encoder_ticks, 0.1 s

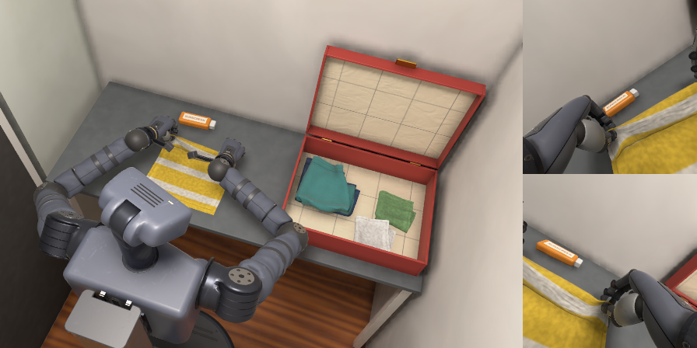R joints 57 17 -72 92 7 -72 77, 638 5 61, 33 11 -94, 94 -5 32, 0, tips 18 41 123, 26 55 126, 5 56 127, -13 48 122, -28 50 109. L joints 36 41 -40 99 24 -52 42, 649 215 59, 32 -14 -94, -94 4 -33, 0, tips 13 -40 123, 17 -55 126, 5 -55 126, -12 -48 122, -27 -49 109. Torso joints 654. Base. Camera -316 -331 1484, 54 12 -83, 31 -95 7
2694,2244,1225,3090,2126,1226,2926,0,18,41,123,26,55,126,5,56,127,-13,48,122,-28,50,109,2455,2510,1598,3175,2326,1451,2529,0,13,-40,123,17,-55,126,5,-55,126,-12,-48,122,-27,-49,109,654,0,0,2048

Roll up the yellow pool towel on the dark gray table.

2663,2256,1199,3134,2012,1221,2977,0,19,68,109,20,38,118,5,44,121,-12,48,122,-28,50,109,2380,2519,1629,3223,2225,1513,2574,0,19,-69,109,20,-35,118,5,-44,120,-12,-48,121,-27,-50,109,654,0,0,2048
